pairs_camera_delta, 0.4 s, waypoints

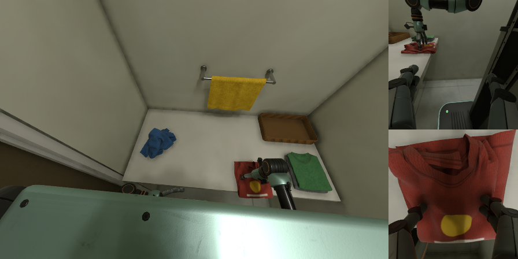R 332 281 731, 1 54 84, 100 6 -5, 100, tips 0 -59 146, 12 58 147, -12 58 146. L -80 362 608, 95 29 8, -21 82 -53, 126, tips 0 74 146, 12 -73 147, -12 -73 147. Base. Head 5 57. Camera 790, 0 -54 -84

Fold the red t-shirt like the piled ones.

R: position x=+0 y=+5 z=-1 rotation rx=-0.5 ry=+0.5 rz=+1.8 grip=+1 thumb thumb_x=+0 thumb_y=+0 thumb_z=-1 index index_x=+0 index_y=+0 index_z=+0 middle middle_x=+0 middle_y=+1 middle_z=+1 | L: position x=+0 y=+0 z=+0 grip=-1 thumb thumb_x=+0 thumb_y=+0 thumb_z=+0 index index_x=+0 index_y=+0 index_z=+0 middle middle_x=+0 middle_y=+0 middle_z=+0 | base forward=+0 left=+0 turn_left=+0.0
